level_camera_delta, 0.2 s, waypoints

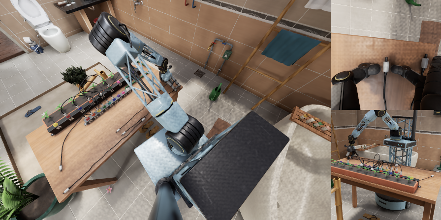R 23 826 773, 20 97 13, 77 -7 -63, 24, tips 0 -26 156, 30 122 160, 0 22 160, -30 125 157. Base. Camera 830, 0 87 49, 100 0 0

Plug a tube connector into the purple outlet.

R500503499499501499476t500524489i500490507m500462477r500489509 B500500500
